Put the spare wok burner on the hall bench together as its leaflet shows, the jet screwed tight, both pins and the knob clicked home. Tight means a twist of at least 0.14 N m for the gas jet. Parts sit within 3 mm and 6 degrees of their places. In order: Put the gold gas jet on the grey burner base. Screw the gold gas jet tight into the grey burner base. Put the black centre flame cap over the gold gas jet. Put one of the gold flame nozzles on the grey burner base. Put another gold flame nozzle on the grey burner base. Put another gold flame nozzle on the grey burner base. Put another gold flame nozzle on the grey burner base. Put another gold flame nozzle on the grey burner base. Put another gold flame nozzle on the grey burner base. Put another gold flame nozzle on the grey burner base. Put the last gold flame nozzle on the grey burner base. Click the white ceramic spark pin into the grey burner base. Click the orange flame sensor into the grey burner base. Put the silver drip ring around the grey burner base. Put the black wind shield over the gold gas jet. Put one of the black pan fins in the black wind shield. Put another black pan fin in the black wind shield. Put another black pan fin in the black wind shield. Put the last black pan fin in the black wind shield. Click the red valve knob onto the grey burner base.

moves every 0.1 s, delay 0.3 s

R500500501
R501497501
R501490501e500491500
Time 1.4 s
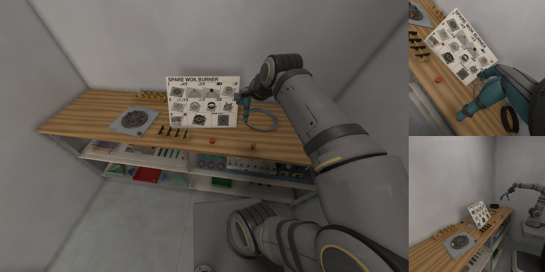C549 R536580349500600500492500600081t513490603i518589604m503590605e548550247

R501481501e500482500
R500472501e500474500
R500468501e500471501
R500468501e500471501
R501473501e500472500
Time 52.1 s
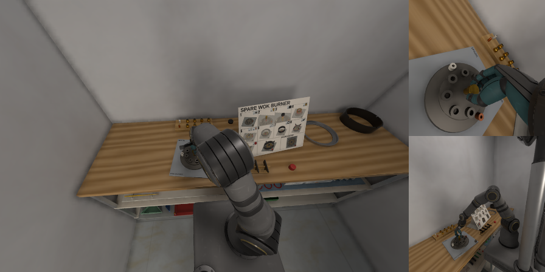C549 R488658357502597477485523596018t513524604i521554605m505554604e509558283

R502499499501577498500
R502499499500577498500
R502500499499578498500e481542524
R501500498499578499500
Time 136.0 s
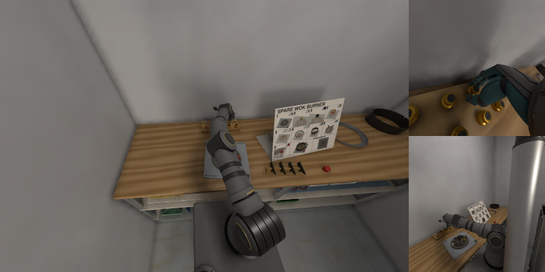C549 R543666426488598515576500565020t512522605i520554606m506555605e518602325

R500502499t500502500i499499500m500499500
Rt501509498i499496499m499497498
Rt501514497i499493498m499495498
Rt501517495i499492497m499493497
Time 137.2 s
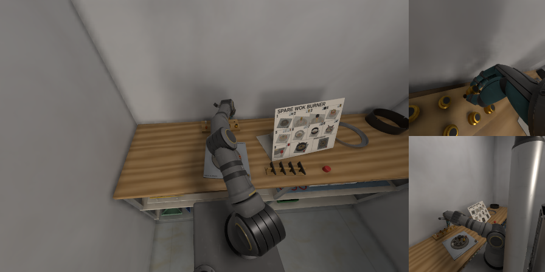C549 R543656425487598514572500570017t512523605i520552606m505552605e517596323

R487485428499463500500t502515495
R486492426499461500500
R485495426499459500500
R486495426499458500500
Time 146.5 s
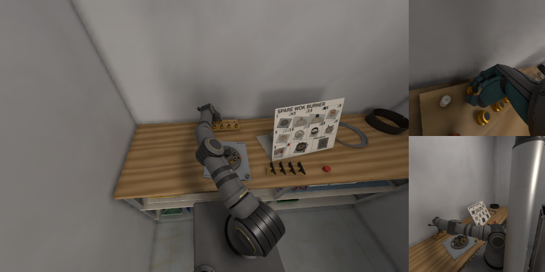C549 R519665424488598514576500565020t513520605i520553606m505550606e507607321

R501485500m499494498
R503469499t502515496
R515459492500497500500t501510497i498494498m500495498
R530459483500492500500
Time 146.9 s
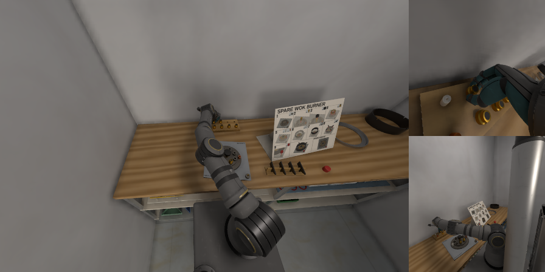C549 R518666424487598514576500565016t513523604i521552605m506552605e507607321

R546471473500485500500i498493498m500495498e498444480
R556485465500480500500t502513497e514437481
R562496460499475500500t502514496i499492497m499494497e537433485
R562501457499471500500t502515496i499491497
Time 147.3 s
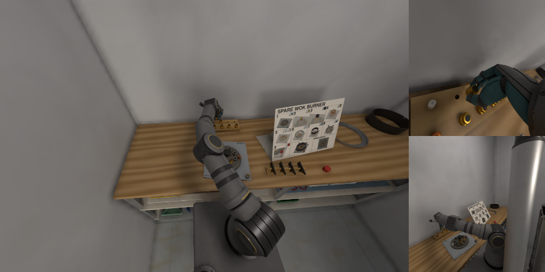C549 R524654421487598514573500569017t512523604i520552606m506551605e506598318

R557502452499468500500m500494498
R550500447500465499500
R537496440501464499500
R525494435501463499500
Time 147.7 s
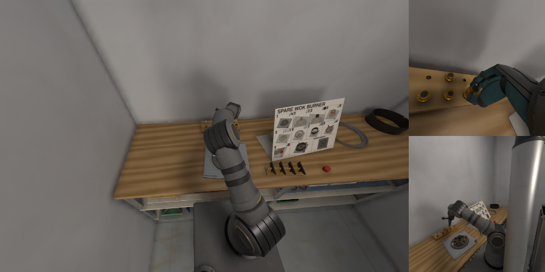C549 R543652409483598509551501586016t513523604i520552605m505551604e515577313

R510494432501463500500
R497497430500463500500
R486499430500465501500
R480500430500467501500
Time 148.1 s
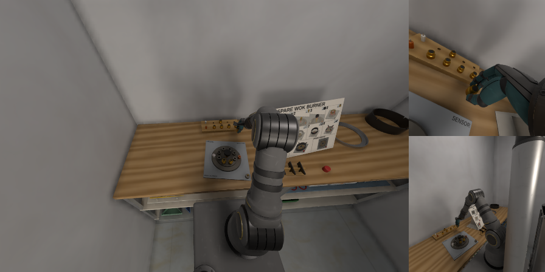C549 R555652389482598503515500599016t513523604i521552605m505551605e542560304

R477501431499470501500
R477504435499474501500
R481511449499481501500
R487517465499487501500
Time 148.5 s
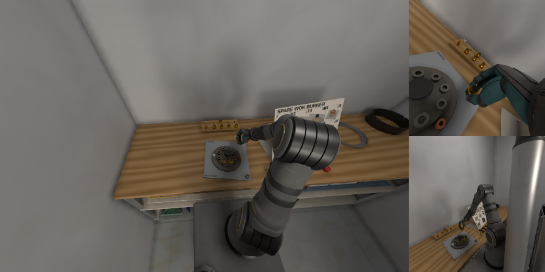C549 R551652366483598497477499597016t513523604i521552605m505551605e549553291

R493516481499492501500
Rt501512496i498492497m500495498
Rt501510498i498494498m500496499
R500501500499500501500
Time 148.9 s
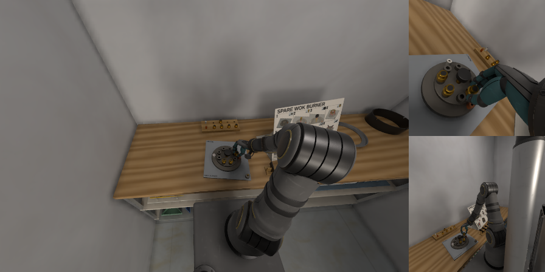C549 R545655350484598493457499591016t513523604i521552605m505551605e548550284

hold
Rt501511497m500497498
hold
R500499501501500499500
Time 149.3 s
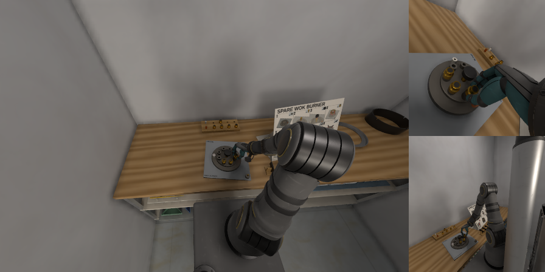C549 R545657349483598492455500589017t513522605i520552605m505551605e549551285

R499500501502500498500
R499500502
R499502501
R500504501501500499500
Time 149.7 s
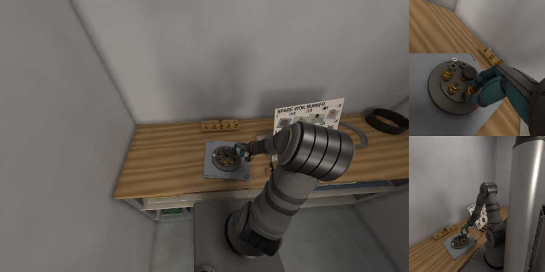C549 R545657349483598492456500590017t513523604i520552605m505551605e549551285

R500507501
R500509500
R500510500
R500508500
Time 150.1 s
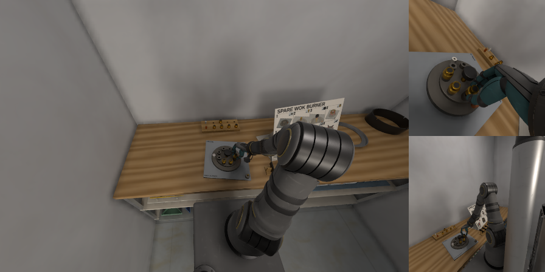C549 R545658349485599494456499590017t513523604i520552605m505551605e549551285

hold
hold
hold
hold
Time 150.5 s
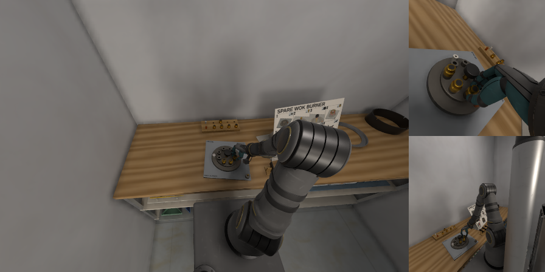C549 R544660349485599494456499590017t513523604i520552605m505551605e550552287

hold
hold
R500500501
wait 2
Rt500505499i500497499m500498500
Rt500501500i500500501m500500501
Rt500499500i500501500m500501500
Rt500499500i500502500m500502500
Rt500498500i500502499m500502499
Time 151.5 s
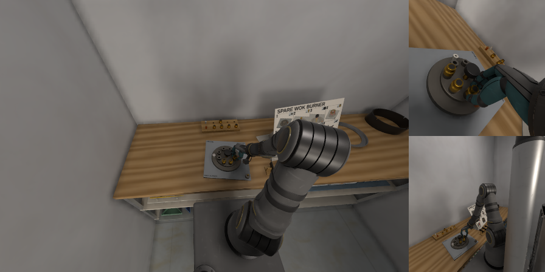C549 R544661350485599494456499590017t513522604i520552605m505551605e550552287

Rt500497500i500503500m500503500
hold
Rt500499500
Rt500501500m500501500
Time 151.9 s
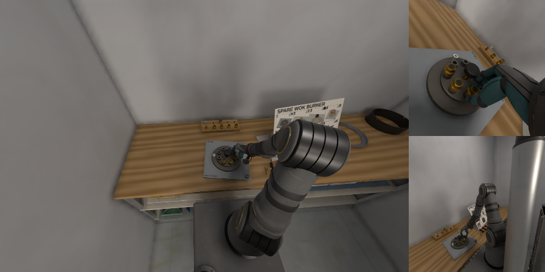C549 R544661350485599494456499590021t512520605i520554606m505553605e550552287

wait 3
R500491501500501500500
R500474503500503500500
R497463516500509500500
R494462536499516500500i500502500m500501500
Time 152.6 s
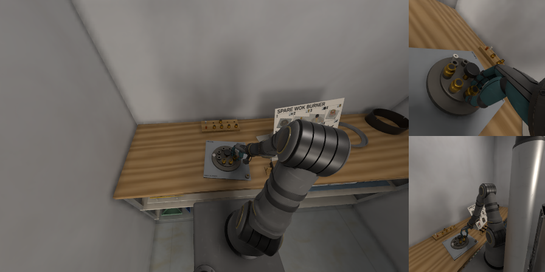C549 R544661350485599494456499590024t512519605i520556606m505556605e550552287

R490471556499525501500t500501500m500502500
R487483570500531501500
R486492574500535501500
R486497574500537501500
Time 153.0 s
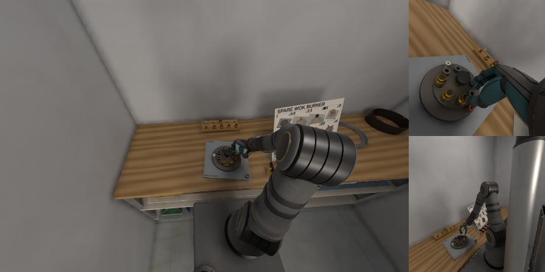C549 R544652354485599495463499593025t512519605i520557606m505556605e546550282

R487500572501538501500
R487500572501539500500
R486500573502539500500e417543542
R486497576502539499500e412561542
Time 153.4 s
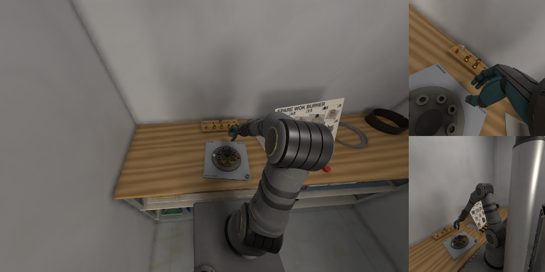C549 R540648376482598498498501600025t513520605i520558606m505558605e543552290

R484496577503538498500e423577542
R483503575503535498500
R483515568502531498500
R487529549501524499500
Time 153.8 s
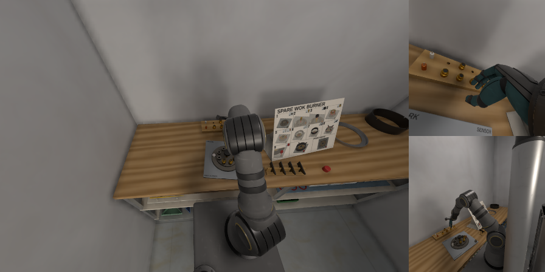C549 R536649399481598505540503591025t513520605i520558606m505558605e522564305

R492537529501517499500
R497531512501510499500
hold
R500507501
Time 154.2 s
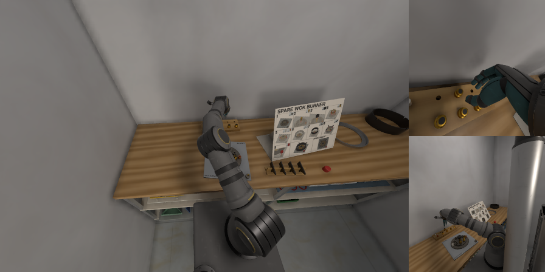C549 R531651422486598513570501571025t513520605i520558606m505558605e510591319

hold
hold
R501500500
hold
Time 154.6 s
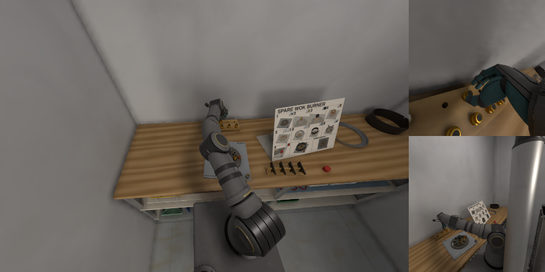C549 R530658425488598514576500565025t513520605i520558606m505558605e511600322

hold
hold
R502499500
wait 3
R501502499t500499500i500501500m500502500
R501505499
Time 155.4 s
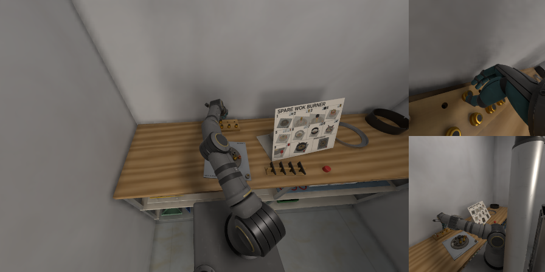C549 R531659425488598515576500565025t513520605i520558606m505558605e511600322

R500516499
R500524499t500499500
R500522499
hold
